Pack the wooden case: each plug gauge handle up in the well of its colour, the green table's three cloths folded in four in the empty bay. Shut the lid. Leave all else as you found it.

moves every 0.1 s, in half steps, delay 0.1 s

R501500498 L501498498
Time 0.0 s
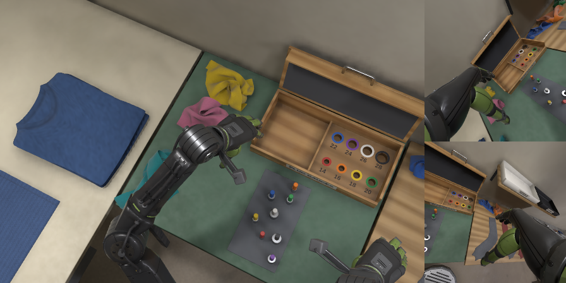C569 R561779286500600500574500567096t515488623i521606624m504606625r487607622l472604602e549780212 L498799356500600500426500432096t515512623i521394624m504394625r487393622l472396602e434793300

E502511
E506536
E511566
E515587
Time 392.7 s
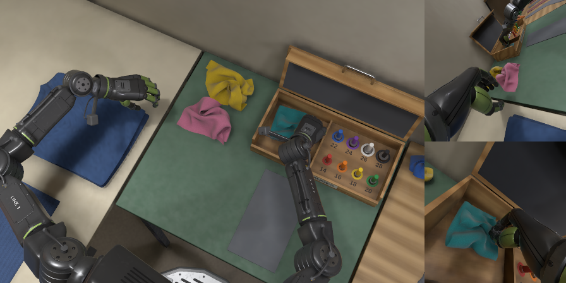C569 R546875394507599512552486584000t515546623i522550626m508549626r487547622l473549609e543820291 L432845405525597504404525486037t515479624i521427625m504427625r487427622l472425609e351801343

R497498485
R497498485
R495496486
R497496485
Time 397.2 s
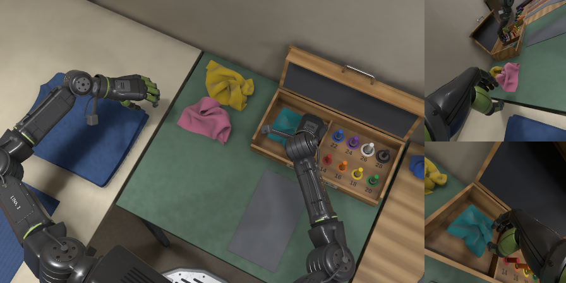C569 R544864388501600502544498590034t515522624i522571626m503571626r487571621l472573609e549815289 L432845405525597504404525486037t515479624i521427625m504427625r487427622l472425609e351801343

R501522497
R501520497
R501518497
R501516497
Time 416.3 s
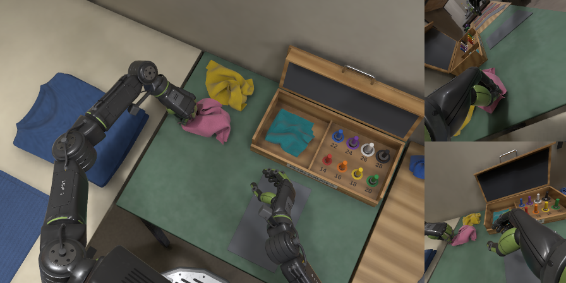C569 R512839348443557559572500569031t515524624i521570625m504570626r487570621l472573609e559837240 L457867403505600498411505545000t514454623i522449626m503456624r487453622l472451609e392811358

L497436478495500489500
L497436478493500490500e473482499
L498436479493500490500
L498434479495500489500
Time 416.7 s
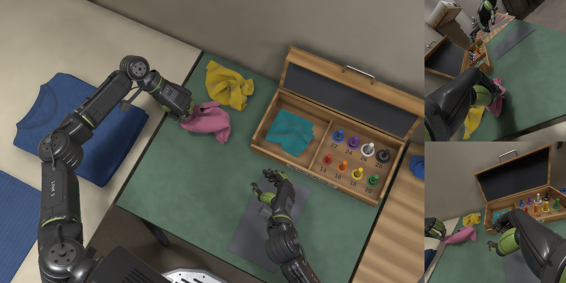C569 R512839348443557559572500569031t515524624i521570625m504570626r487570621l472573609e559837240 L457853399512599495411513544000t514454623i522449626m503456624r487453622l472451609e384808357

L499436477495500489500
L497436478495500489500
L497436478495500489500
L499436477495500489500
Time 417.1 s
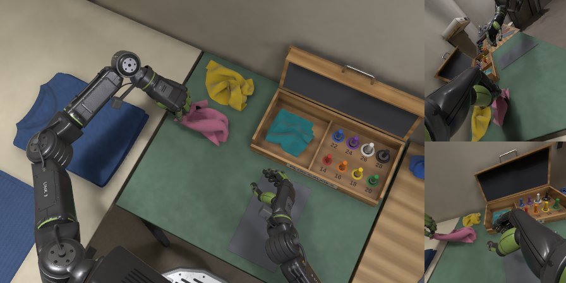C569 R512839348443557559572500569031t515524624i521570625m504570626r487570621l472573609e559837240 L457841395519598491412521544000t514454623i522449626m503455624r487453622l472451609e378805357

L497436475495500489500e482484498
L497436475495500489500e482482498
L497438475493500490500
L500436476493500490500
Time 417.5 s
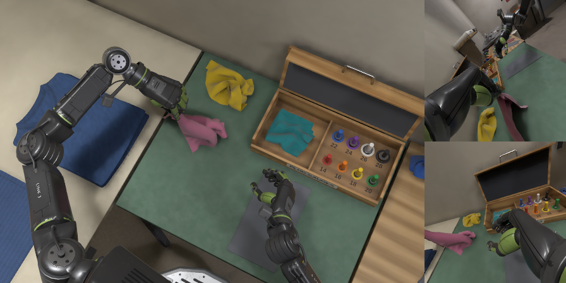C569 R512839348444557559572500569031t515524624i521570625m504570626r487570621l472573609e559837240 L456826390528595487415531542000t513453623i522449626m503455624r487453622l472451609e373802356

L500436476495500489500
L499436474495500489500
L497438475495500489500
L497438475495500489500
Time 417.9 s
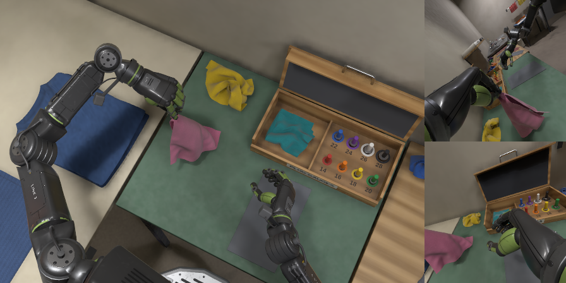C569 R512839348443557559572500569031t515524624i521570625m504570626r487570621l472573609e559837240 L456812384535592483417539541000t513453623i522449626m503455624r487453622l472451609e370800355

L499440477495500489500e490482500
L500446478496500491500e493484500
L499454481497500492500
L500466486497502495500
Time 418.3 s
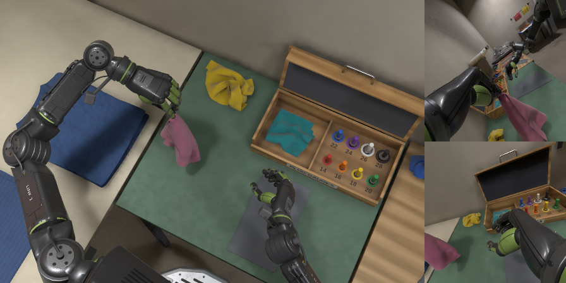C569 R512839348443557559572500569031t515524624i521570625m504570626r487570621l472573609e559837240 L456799380542588480421547539000t513453623i522449626m503455624r487453622l472451609e368797354

L499476488498502497500
L500488493499500498500
hold
hold
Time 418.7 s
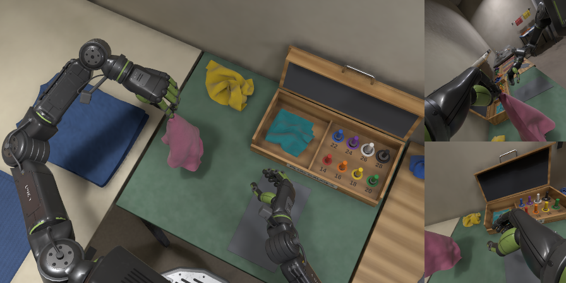C569 R512839348444557559572500569031t515524624i521570625m504570626r487570621l472573609e558837240 L456794378544587478422549539000t513453623i522449626m503455624r487453622l472451609e368796354

hold
hold
hold
L502500499
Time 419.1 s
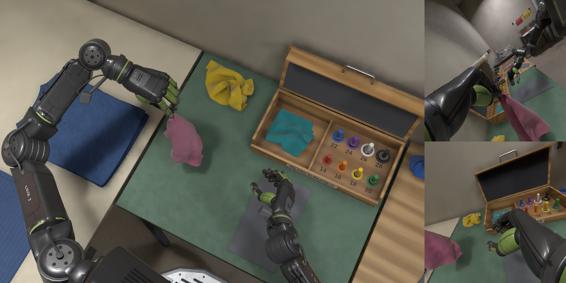C569 R512839348444557559572500569031t515524624i521570625m504570626r487570621l472573609e558837240 L456794378544587478422549539000t513453623i522449626m503455624r487453622l472451609e367796354

hold
hold
hold
hold
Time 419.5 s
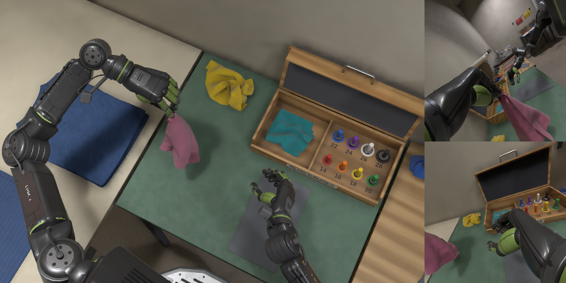C569 R512839348444557559572500569031t515524624i521570625m504570626r487570621l472573609e558837240 L456795378544587478422549539000t513453623i522449626m503455624r487453622l472451609e368796355

hold
hold
hold
hold
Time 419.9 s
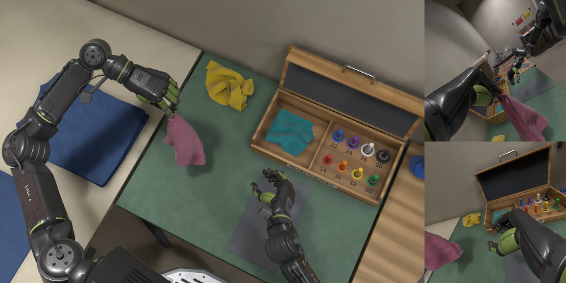C569 R512839348444557559572500569031t515524624i521570625m504570626r487570621l472573609e558837240 L456795378544587478422549539000t513453623i522449626m503455624r487453622l472451609e368796355

hold
hold
hold
hold
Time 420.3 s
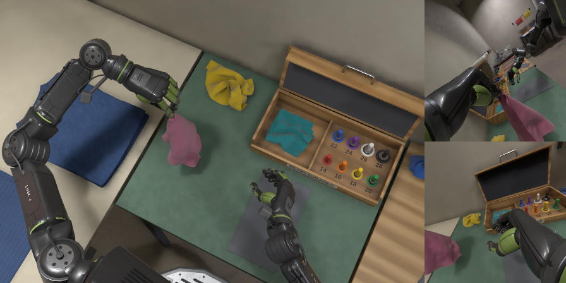C569 R512839348444557559572500569031t515524624i521570625m504570626r487570621l472573609e558837240 L456795378544587478422549539000t513453623i522449626m503455624r487453622l472451609e368796355

hold
hold
hold
hold
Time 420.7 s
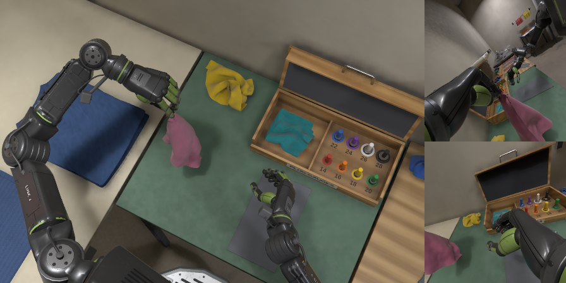C569 R512839348444557559572500569031t515524624i521570625m504570626r487570621l472573609e558837240 L456795378544587478422549539000t513453623i522449626m503455624r487453622l472451609e368796355

hold
hold
hold
hold
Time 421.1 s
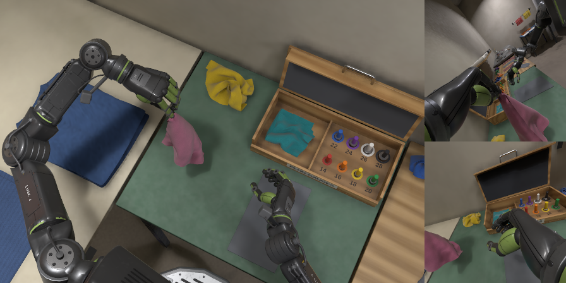C569 R512839348444557559572500569031t515524624i521570625m504570626r487570621l472573609e558837240 L456795378544587478422549539000t513453623i522449626m503455624r487453622l472451609e368796355

hold
hold
hold
hold
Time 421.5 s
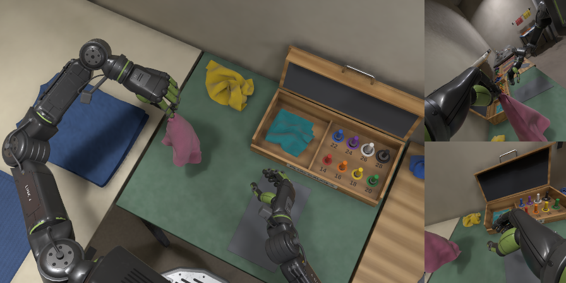C569 R512839348444557559572500569031t515524624i521570625m504570626r487570621l472573609e558837240 L456795378544587478422549539000t513453623i522449626m503455624r487453622l472451609e368796355

hold
hold
hold
hold
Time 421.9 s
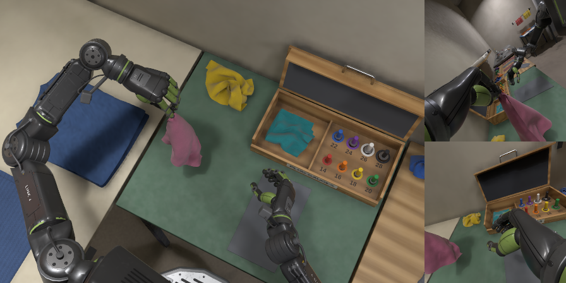C569 R512839348444557559572500569031t515524624i521570625m504570626r487570621l472573609e558837240 L456795378544587478422549539000t513453623i522449626m503455624r487453622l472451609e368796355

hold
hold
hold
hold
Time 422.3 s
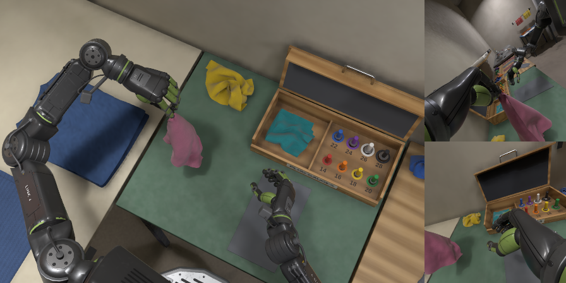C569 R512839348444557559572500569031t515524624i521570625m504570626r487570621l472573609e558837240 L456795378544587478422549539000t513453623i522449626m503455624r487453622l472451609e368796355

hold
hold
hold
hold
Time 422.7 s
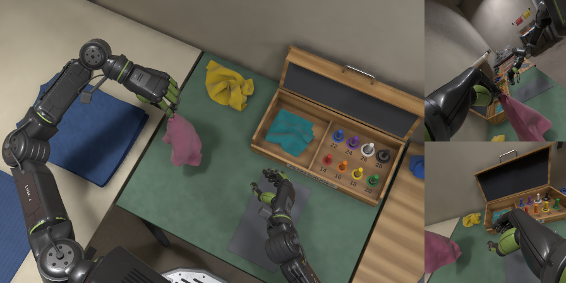C569 R512839348444557559572500569031t515524624i521570625m504570626r487570621l472573609e558837240 L456795378544587478422549539000t513453623i522449626m503455624r487453622l472451609e368796355

hold
hold
hold
hold
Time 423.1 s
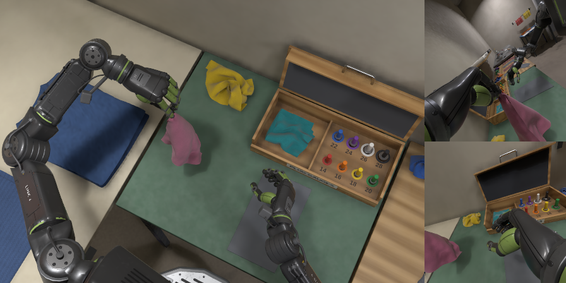C569 R512839348444557559572500569031t515524624i521570625m504570626r487570621l472573609e558837240 L456795378544587478422549539000t513453623i522449626m503455624r487453622l472451609e368796355

hold
hold
hold
hold
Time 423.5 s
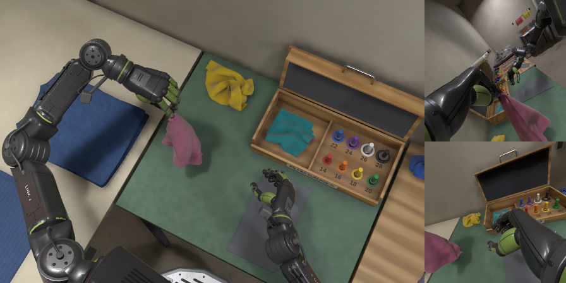C569 R512839348444557559572500569031t515524624i521570625m504570626r487570621l472573609e558837240 L456795378544587478422549539000t513453623i522449626m503455624r487453622l472451609e368796355

hold
hold
hold
hold
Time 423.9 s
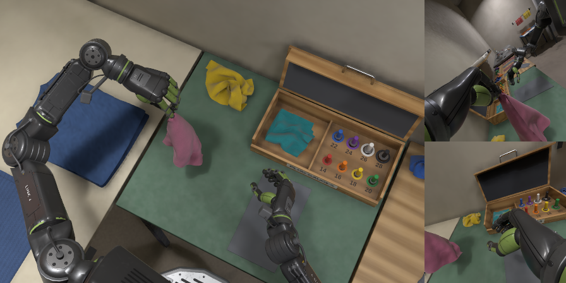C569 R512839348444557559572500569031t515524624i521570625m504570626r487570621l472573609e558837240 L456795378544587478422549539000t513453623i522449626m503455624r487453622l472451609e368796355

hold
hold
hold
hold
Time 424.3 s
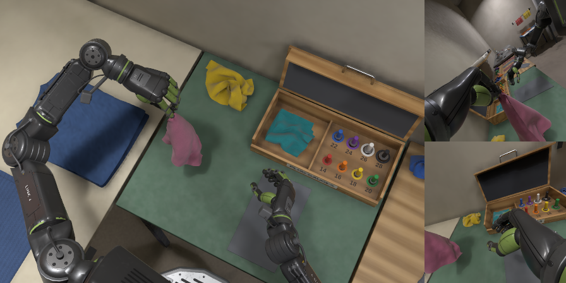C569 R512839348444557559572500569031t515524624i521570625m504570626r487570621l472573609e558837240 L456795378544587478422549539000t513453623i522449626m503455624r487453622l472451609e368796355

hold
hold
hold
R499498498 L501496497502496499500
R499498498501502502500 L502496499501490497500
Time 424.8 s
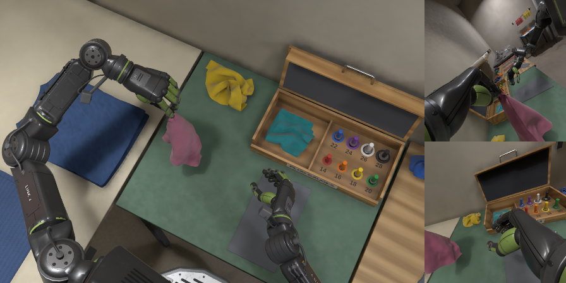C569 R512839348444557559572500569031t515524624i521570625m504570626r487570621l472573609e558837240 L456795378544587478422549539000t513453623i522449626m503455624r487453622l472451609e368796355

R496500498504504502500 L504496502501484497500
R493500497504504502500 L504496502499478496500
R492500498505506504500 L507496503499474496500t506470483
R494500499505506504500 L508496504501470494500
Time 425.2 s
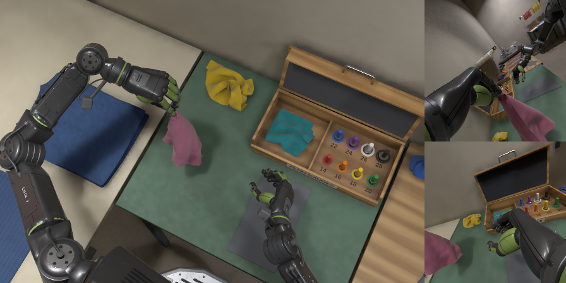C569 R511839348444556561574500567031t515524624i521570625m504570626r487570621l472573609e557839240 L457794379549586483420551530000t513453623i522449626m503455624r487453622l472451609e364797352

R494502499505506504500 L508496504501470494500
R492502498505506504500 L508496504501470494500
R492502498505506504500 L509496506501468494500
R493500500505506504500 L509498506501468494500
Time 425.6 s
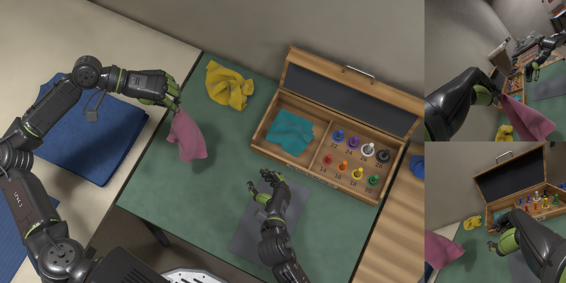C569 R509840348445552565577500564031t515524624i521570625m504570626r487570621l472573609e553843239 L459794381554584493417554514000t513452622i522449626m503455624r487453622l472451609e357797348

R493502500507508503500 L508496504501470494500
R494502499507508503500 L508496504501470494500e477484484
R493502497505506504500 L509496506502468496500e482482488
R493500500505506504500 L511494505502468496500e487480492
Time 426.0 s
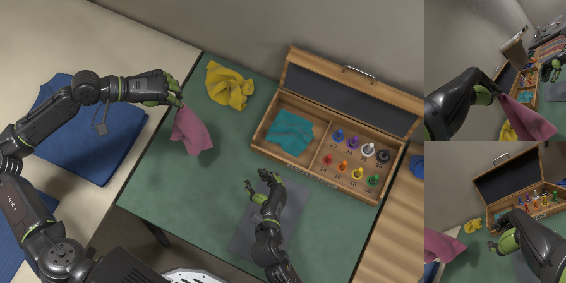C569 R508840349448547571580499560031t515524624i521570625m504570626r487570621l472573609e548847238 L461794383557581508419558492000t513452622i522449626m503455624r487453622l472451609e352794345

R493500500505506504500 L512496504502470496500
R494500499505506504500 L512496507502470496500
R493502497505506504500 L512498507501468497500m503510495
R492502498505506504500 L513498505501468497500
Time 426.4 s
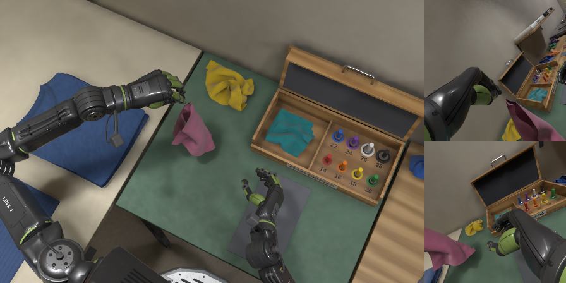C569 R506841349450543575583499556031t515524624i521570625m504570626r487570621l472573609e544851238 L463793385556580523424561475000t513450622i521452625m502453625r487453622l472451609e349791343

R493500500508506504500 L513496505502468496500
R493502500507506503500 L513496505502468496500t502508503i500498500m502496500r500497500l500496500
R492500498505506504500 L513496505502468496500
R492502498505506504500 L513498505502468496500r500497500
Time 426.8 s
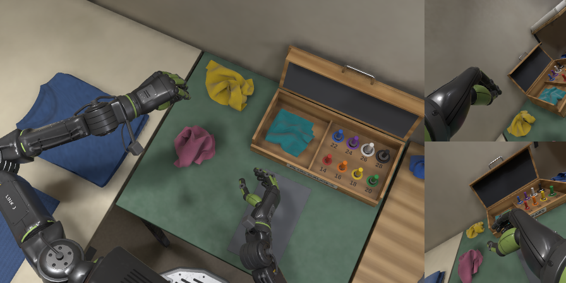C569 R505841350452539579585499552031t515524624i521570625m504570626r487570621l472573609e539854237 L466793387551578536434563459000t513450622i522451625m503453625r487452622l472451609e352793346

R493502500505506504500 L513496505504468495500t504483492i498514494m501505497
R494500499505506504500 L515498504503470498500t503484491i498514494m500505497
R493500500507506503500 L515498504503470498500t501493496i498509497m500503499
R493500500507508503500 L515498504502468496500t500503500i498501500m499500500
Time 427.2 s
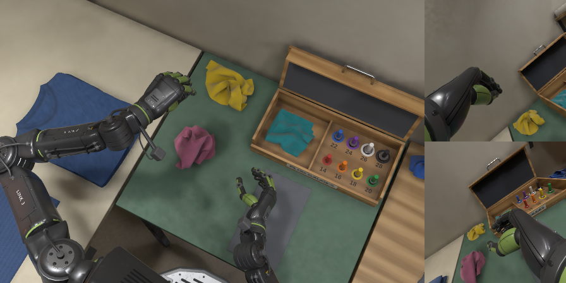C569 R503842350455535582588499548031t515524624i521570625m504570626r487570621l472573609e533857236 L468793390544576548447565446000t515449621i524451625m504451625r487449622l472447609e361797351

R492500498505506504500e476508497 L516498506502468499500t500506501i498500501m500499501
R493500500505506504500 L518500505503468501500t500505501i499500500
R493500500507506503500 L521500505503468501500t499504501
R493500500507506503500 L519500506502470499500t499504500i500501500
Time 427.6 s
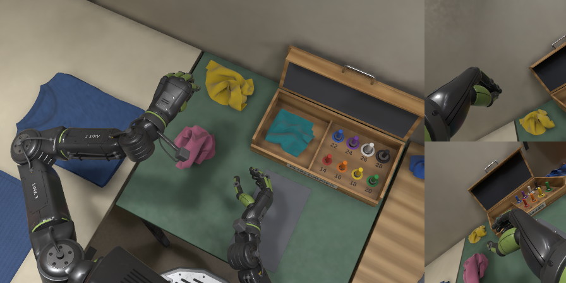C569 R501842351459530586590499544031t515524624i521570625m504570626r487570621l472573609e527859235 L471793392533574559462567436000t514452621i523449626m503451625r487449622l472447609e374800356

R493498500507506503500 L518498505503470501500i501500500
R493500500505506504500 L518498505503468501500t499504500m499498501
R493500500505506504500 L518498505503468501500i501499500
R493500500507506503500 L519500506503470501500
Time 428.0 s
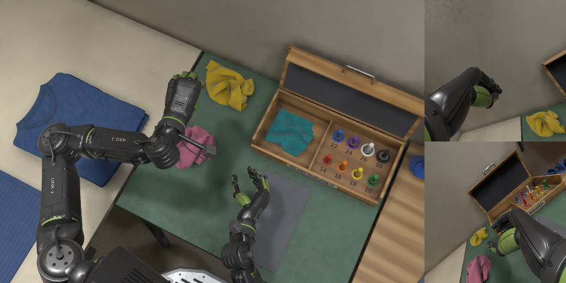C569 R500842352462525589592500539031t515524624i521570625m504570626r487570621l472573609e521861234 L475793394519573566479568430000t514453620i524449626m503452624r487449622l472447609e389802360

R491500501507506503500 L519500506502470499500t498504501
R491500501507506503500e478504500 L518498505502470499500m500497501
R493500500506506501500e488502503 L515498504503472501500
R493498500504506502500e496500505 L515498504503476501500
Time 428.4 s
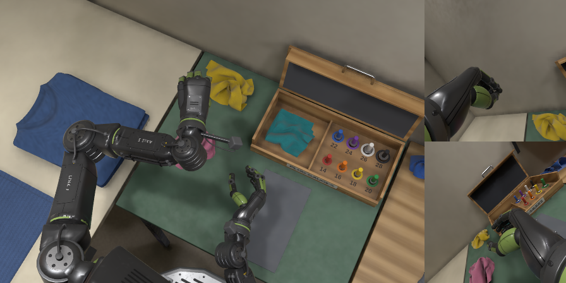C569 R498842353466520592594500535031t515524624i521570625m504570626r487570621l472573609e516862234 L478793396504572569496570428000t514454620i524448626m503451625r487449622l472447609e404802361

R494498499504504502500e503500508 L511498502503482501500
R497498499e507500507 L506498501502488499500i499501500
Re506500505 L503498501500494500500t499501501
L500496500500498500500i498502500m500501500
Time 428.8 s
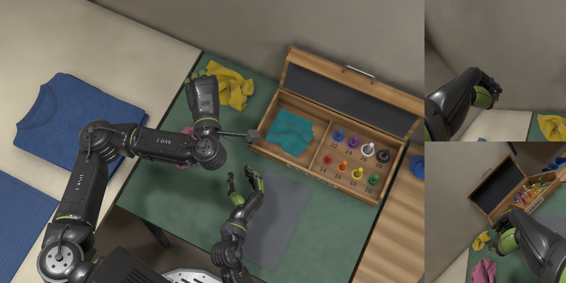C569 R498842353468518593595500532031t515524624i521570625m504570626r487570621l472573609e516862235 L480793397494571571506571430000t513455621i524448626m503449626r487449622l472447609e413801361

L499498498
Lt499500500
L498500497t499500500
L495506496497504499500t499506501i501493502m500495500r500494500l499494501
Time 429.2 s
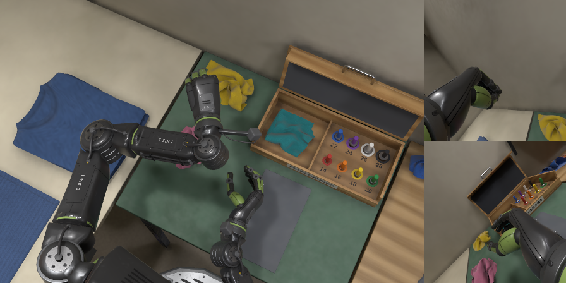C569 R497842353468518593595500532031t515524624i521570625m504570626r487570621l472573609e516862235 L480793398493571570507571430000t512456621i522450626m503449626r487449622l472447609e413800361

L491516494494506502500t499517502i501484502m499485501r500489500l499486501
L486530490489510502500t499524501i501480501m500480500r500478501l499481500e471512500
L482540488486514500500t500520500i500481499m501487499r500484500l501484499e458518499
L477550487483518500500t501511500i499493497m501490499r500488500l501490499
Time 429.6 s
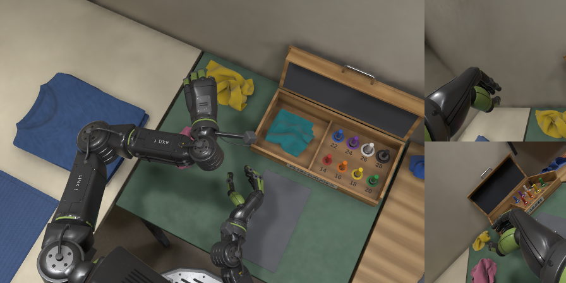C569 R497842353468518593595500532031t515524624i521570625m504570626r487570621l472573609e516862235 L479796397495573568504568427010t511466623i523441628m502440626r487442622l471438610e410802361

L475558485481520501500t502504501i499493499l501495500
L475560485479522502500i499497499
L475560485479522502500m501498500
L475560485479520502500t501499500e438518487
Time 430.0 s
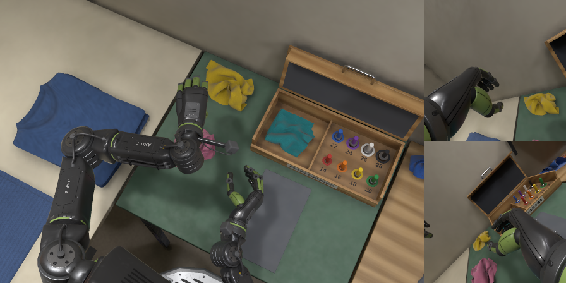C569 R497842353468518593595500532031t515524624i521570625m504570626r487570621l472573609e516862235 L474810394504583556491556418039t513481624i522427626m503427625r487426622l472424610e398809359

L475560485481520504500t501499500
L475558485481522504500
L477558484481522504500t501499501i499501500
L478558481482522505500
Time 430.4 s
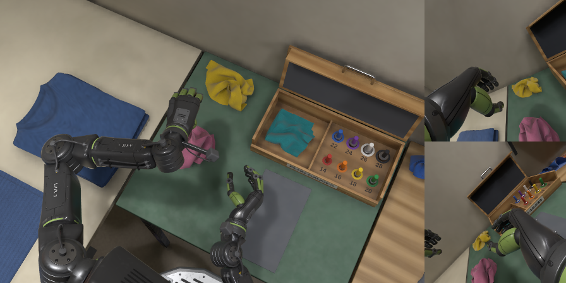C569 R497842353468518593595500532031t515524624i521570625m504570626r487570621l472573609e516862235 L469824390510590542476543413039t514481624i522426625m504426625r487426622l472424610e384813356

L479556480482520505500
L479554480481520508500t501500500
L479554480482522510500e458492485
L481554479482522510500
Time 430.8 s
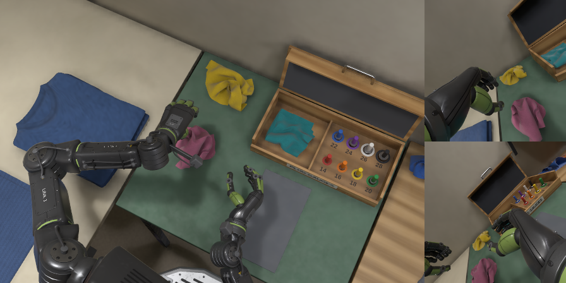C569 R497842353468518593595500532031t515524624i521570625m504570626r487570621l472573609e516862235 L464837386510596527460529413038t514480625i521427625m504426625r487426622l472424610e373815351

L481554479484522509500
L481554479484522509500
L481554479482522510500
L483560478484518509500
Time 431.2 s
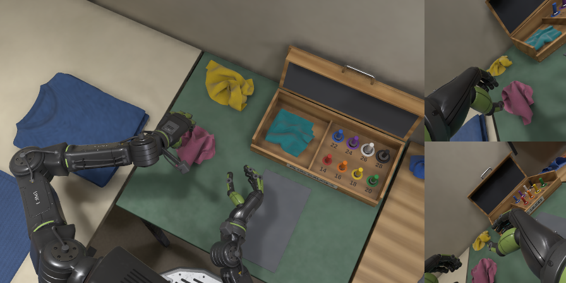C569 R497842353468518593595500532031t515524624i521570625m504570626r487570621l472573609e516862235 L460850382507599513444515418039t515480624i521427625m504426625r487426622l472424610e366813348

L485562481487514506500
L491560487491510504500
L494552492493506505500
L500540493
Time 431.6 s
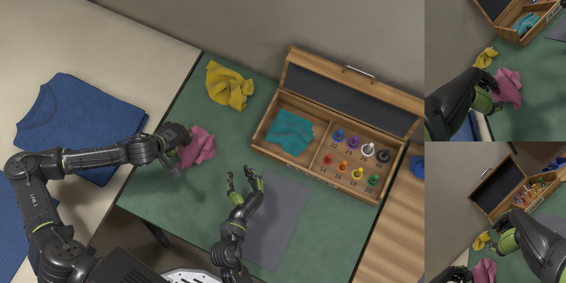C569 R497842353468518593595500532031t515524624i521570625m504570626r487570621l472573609e516862235 L456864378502600503435503424039t515480624i521427625m504426625r487426622l472424610e362815346

R501498497 L501526494498500501500
L501512497
hold
L501498497
